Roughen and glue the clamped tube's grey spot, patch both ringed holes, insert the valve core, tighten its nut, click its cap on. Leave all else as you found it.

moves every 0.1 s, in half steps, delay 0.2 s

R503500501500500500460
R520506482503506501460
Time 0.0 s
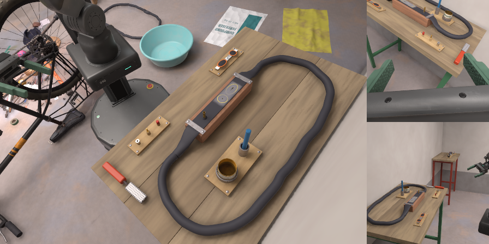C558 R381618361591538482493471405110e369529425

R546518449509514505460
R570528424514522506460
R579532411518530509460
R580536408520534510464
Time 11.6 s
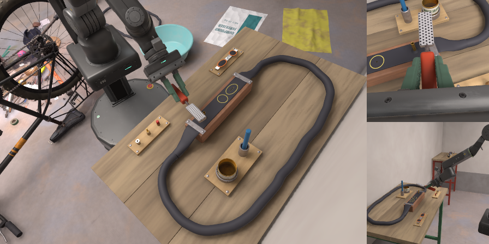C558 R481639352545560434418500443021e411529429

R465498464497496499500e498502492
R465496464498496501500e494502487
R452500452496494502500e486504476
R438502435496490502500
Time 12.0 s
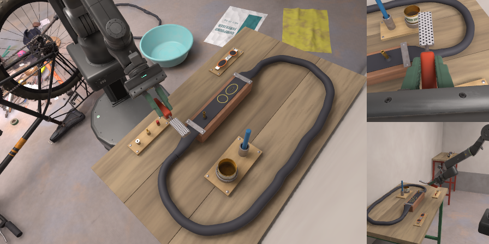C558 R471639341549557435420500440021e408530426

R426506425499488503500
R423512422502488504500
R423518422503488507500
R423526424503488507500
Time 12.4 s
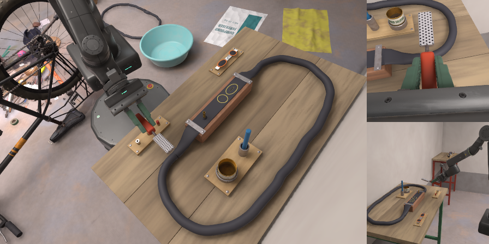C558 R458640327553557437425498434021e404532418

R428538428506488508500
R433554434509490509500
R450562451511490508500
R470564474512492506500
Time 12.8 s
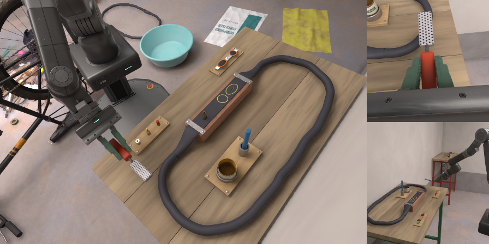C558 R442646311556562445432497427021e400537404

R488554493508494503500
R498542501
R501532502
R499524503
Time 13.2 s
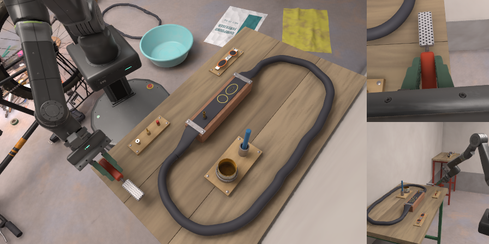C558 R434659303556569454436500423021e399546391

R499512503
hold
R502498504
hold
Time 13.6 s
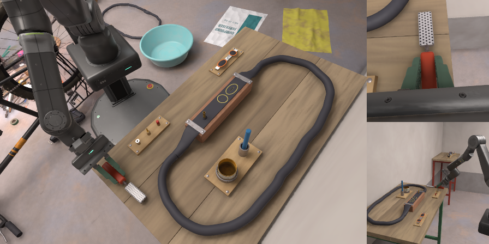C558 R434665303556569454437500423021e399549387

hold
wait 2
R502496504
hold
hold
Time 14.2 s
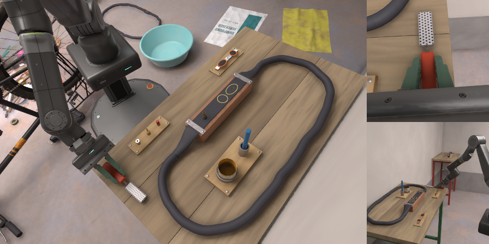C558 R434665304556569454437500423021e399549387

R501496502500500500511
hold
R499498503
hold
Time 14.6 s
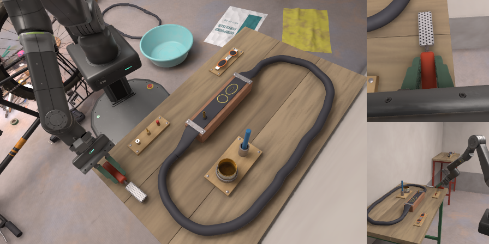C558 R434665304556569454437500423021e399548388

hold
R497484504
R491458509
R499436516498498501500
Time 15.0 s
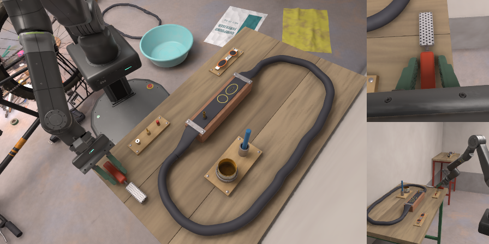C558 R434665304556569454437500423032e399548388

R518426523500494500500
R551432527500490500500
R582442527499486498500
R606454527499484498500
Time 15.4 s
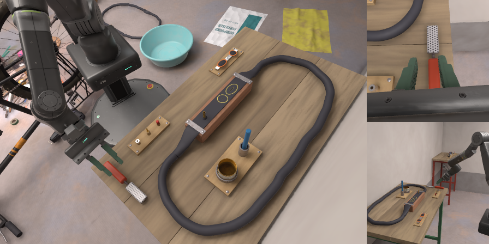C558 R436651307557569456439500421032e398542396

R613464528499482498500
R615472527499480498500
R615476527498480496500
R614480525498480496500
